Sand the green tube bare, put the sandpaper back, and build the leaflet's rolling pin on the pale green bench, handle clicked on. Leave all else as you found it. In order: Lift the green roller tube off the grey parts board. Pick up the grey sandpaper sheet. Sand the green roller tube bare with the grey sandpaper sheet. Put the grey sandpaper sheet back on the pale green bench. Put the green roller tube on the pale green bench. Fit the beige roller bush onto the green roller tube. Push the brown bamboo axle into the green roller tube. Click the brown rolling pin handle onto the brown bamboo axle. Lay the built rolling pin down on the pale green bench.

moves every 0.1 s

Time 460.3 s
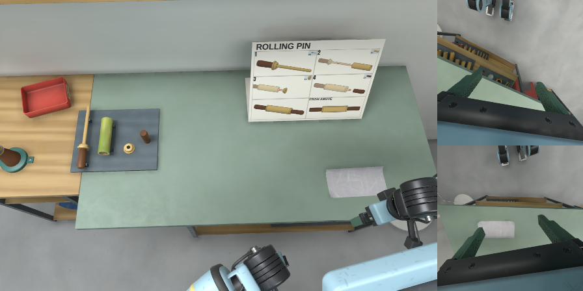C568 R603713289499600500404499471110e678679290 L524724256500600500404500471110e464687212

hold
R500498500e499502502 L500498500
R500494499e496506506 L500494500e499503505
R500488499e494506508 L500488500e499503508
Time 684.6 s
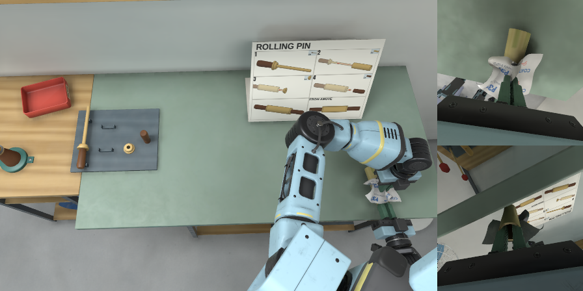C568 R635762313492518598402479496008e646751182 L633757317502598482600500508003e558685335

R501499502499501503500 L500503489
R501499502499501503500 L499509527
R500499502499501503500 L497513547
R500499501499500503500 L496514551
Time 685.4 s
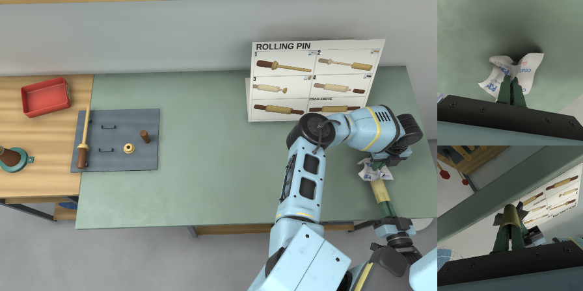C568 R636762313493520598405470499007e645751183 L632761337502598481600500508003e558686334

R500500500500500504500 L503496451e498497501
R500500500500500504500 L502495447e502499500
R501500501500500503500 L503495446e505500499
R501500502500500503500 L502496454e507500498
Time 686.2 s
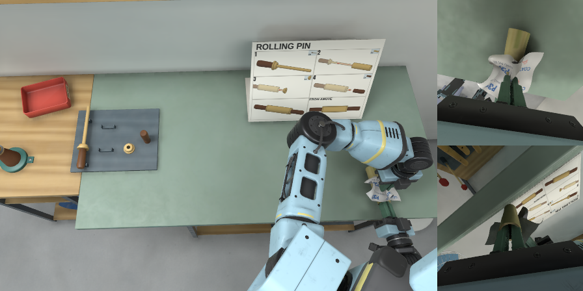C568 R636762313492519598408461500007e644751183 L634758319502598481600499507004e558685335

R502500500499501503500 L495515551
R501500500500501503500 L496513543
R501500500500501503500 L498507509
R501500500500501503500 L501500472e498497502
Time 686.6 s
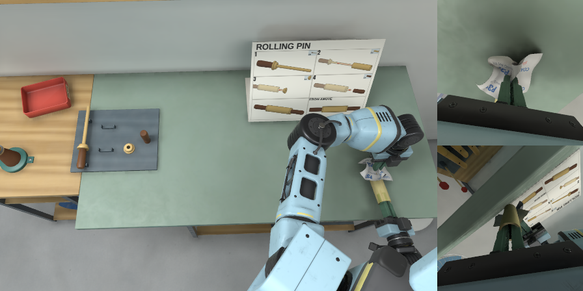C568 R636762314492519598410456501007e644751183 L632761337502598481600500508003e559687334

R501500500500501503500 L502496452e499495502
R501500500500501503500 L502495447e502497500
R502499501499501503500 L502495447
R502499501499501503500 L502496455
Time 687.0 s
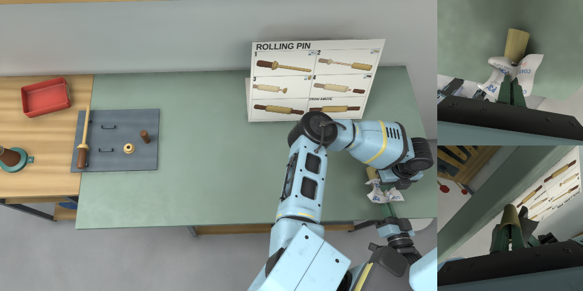C568 R636762313492519598413452502007e644751183 L634757317502598482600499508003e559685335

R501500501499501503500 L500502488
R500500502499501503500 L498509525
R500499502499501503500 L496513547
R500499501499501503500 L496514552
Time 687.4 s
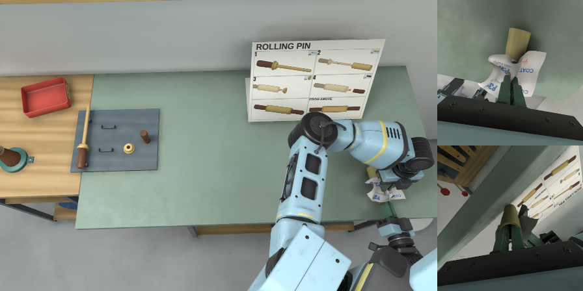C568 R637762313492519598415448503007e644751183 L634758322502598481600500507003e559685334

R500500500499501503500 L496514551
R501500500500501503500 L497513543e505503498
R501500500500501504500 L499507509e502500500
R501500500500501504500 L501500472e498498501
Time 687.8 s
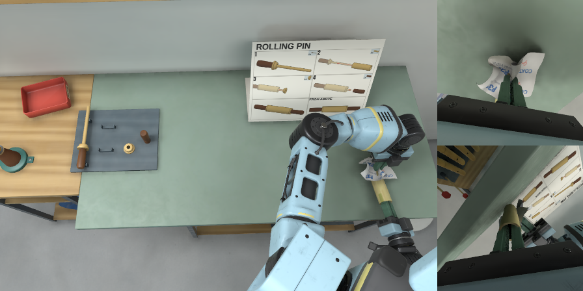C568 R637762313493519598418443505007e643751183 L633761337502598481600500508003e560686334

R501500500500501503500 L503496451
R501500501500500503500 L503495448
R501500501500500503500 L503495448
R500499501499501503500 L502496454
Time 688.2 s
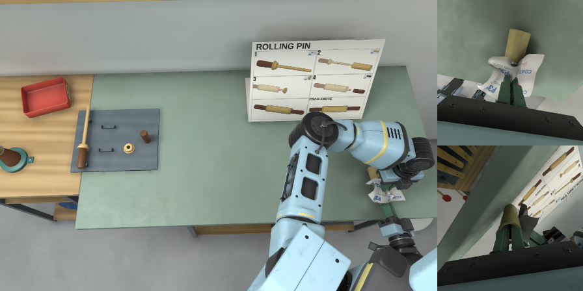C568 R637762313492519598421439505007e643751183 L635757317502598482600499508003e560685334

R500499501499501503500 L500502488
R501499502499501503500 L497509525
R501499503499501503500 L496513547e496502501
R501499501499501503500 L496514552e498502500
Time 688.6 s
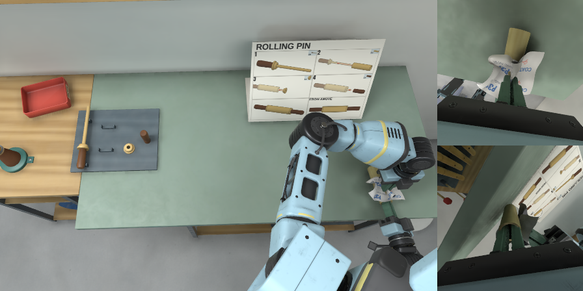C568 R638762314493519598424436507007e642751183 L635758322502598481600499507003e560685334

R501500500500500503500 L496515550e502505498
R501500500500500504500 L496513543
R501500500500501504500 L498507509
R500500500500501503500 L501500472
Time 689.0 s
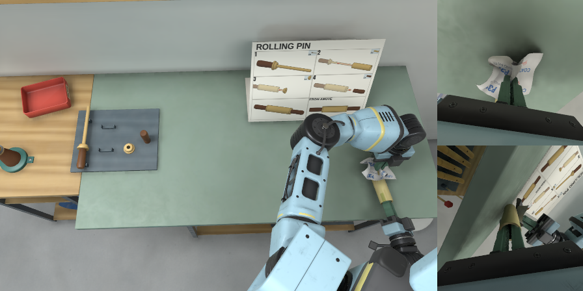C568 R638762314492519598427432508007e642751183 L634761337502598481600500508003e561686334

R500500500500501503500 L502496451
R501500500500501503500 L502496451
L501499467
L500502486
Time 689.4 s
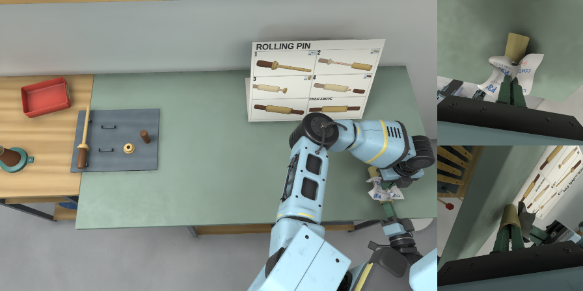C568 R638762313493519598430429508007e642751183 L635758320502598482600499507003e560686334

hold
hold
hold
R501499502499501502500 L501500478e504498499
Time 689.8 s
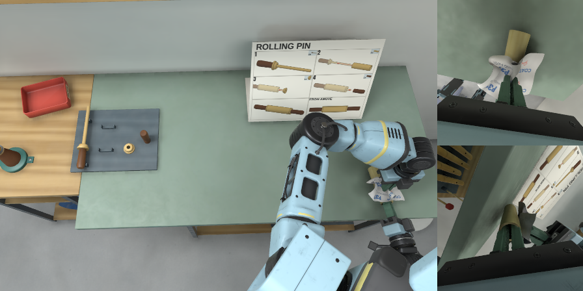C568 R638762313492519598430429508007e642751183 L635758319502598482600500508003e560686334

R501499502499501503500 L502498464e507497499
R501499501499501504500 L500503488
R501499502499501504500 L498510524
R501499503499501504500 L496514547
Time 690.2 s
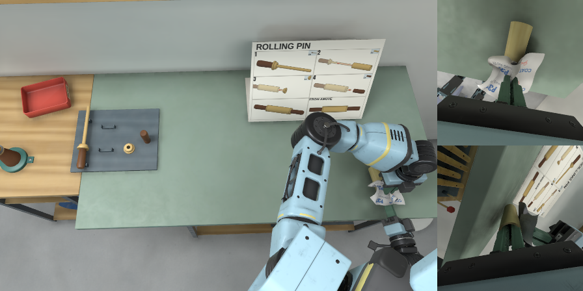C568 R638762313493519598434425509007e641751183 L636758320502598481600500507003e561685334

R501499501499501504500 L496515551
R501499500499501503500 L496515550
R501500500499501503500 L496514543
R501500500500501504500 L498507508
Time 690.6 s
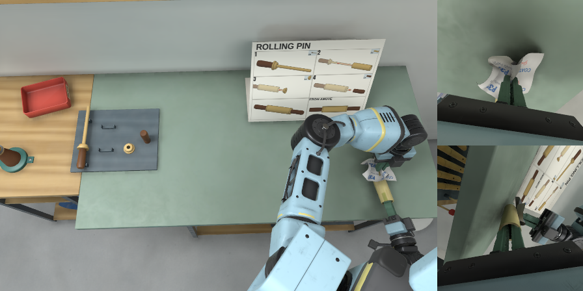C568 R639762314493520598439422511007e640751183 L634761338502598481600500508003e561687333

R501500500500501504500 L501500471e498497501
R501500500500501504500 L503496451e499495501
R501500500500500504500 L504495447e502497500
R501500501500500504500 L503495447e505500499
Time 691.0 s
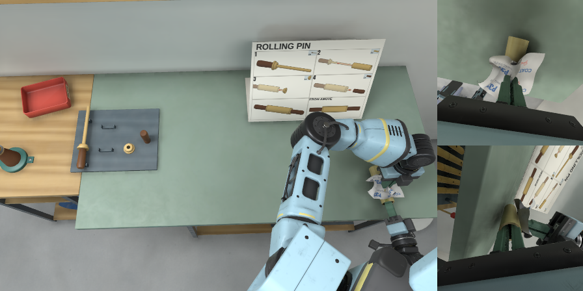C568 R639762313492519598444418511007e640751183 L636758320502598482600499508003e561685334

R501500501500501503500 L503496454e507500498
R501500501499501503500 L500503489
R500499502499501504500 L498509524
R500499503499501504500 L496514547
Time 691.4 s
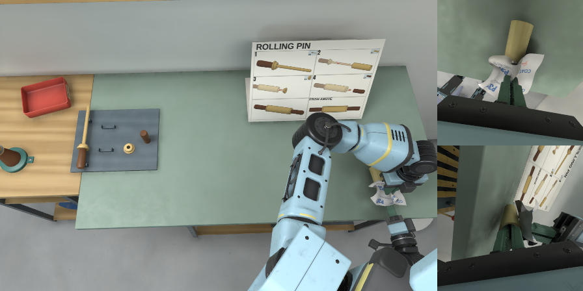C568 R639762314493519598448415512007e640751183 L636758320502598481600499507004e562685334

R501499501499501504500 L496515551
R501499500499501504500 L496515550
R501500500500501504500 L496514543
R501500500500501503500 L498507509
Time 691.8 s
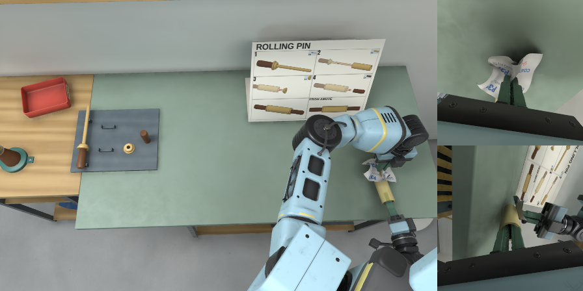C568 R639762314492519598454412514007e639751183 L635761338502598481600500508003e562687333

R501500500500501503500 L501500472e498497502
R501500500500501504500 L502496452e499495502
R501500500500501504500 L502495447e501497500
R501500501500501504500 L503495447e505499498
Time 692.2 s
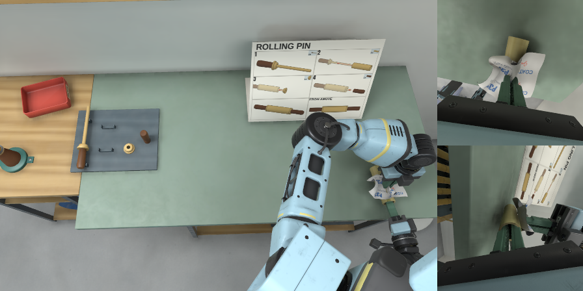C568 R640762313492519598458410514007e639751183 L637758320502598482600499508003e562685334

R501500502500501504500 L503496454e507500498
R501500502499501504500 L500502489e502502499
R501499502499501503500 L498509524e497504500
R501499502499501503500 L496513546e496505500
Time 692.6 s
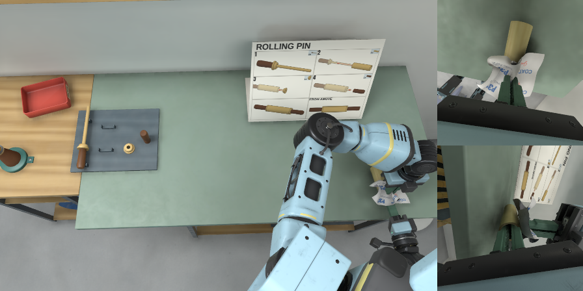C568 R640762314493519598464408515007e638751183 L637758320502598481600499507003e563685333

R501499501499501504500 L496515550e499506499
R501499500499501504500 L496515550e502506498
R501500500500501504500 L496514543
R501500500500501504500 L498507509
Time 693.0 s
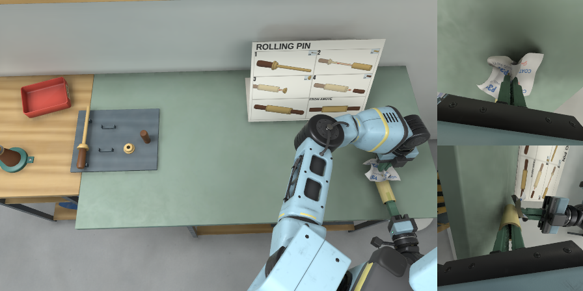C568 R640762314492519598470406516007e637751184 L636761338502598480600500508003e563686333

R501500500500501504500 L500500472
R501500500500501503500 L502496452
R501500500500501503500 L502495448
R501500501500501504500 L503495447e505497499
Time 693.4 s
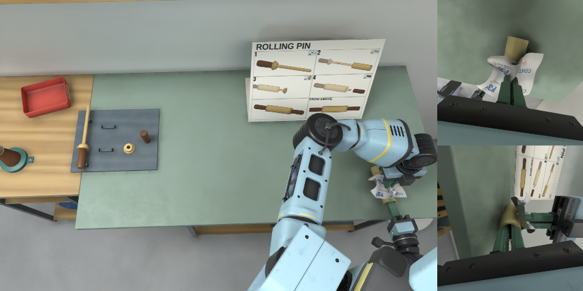C568 R641762313492519598475405516007e636751183 L638758320502598482600499508003e562685333

R501500502499501504500 L502496454e507497498
R501499502499501504500 L500502488e503501499
R501499502499501504500 L498509525e498504500
R501499502499501504500 L496514546e497505500
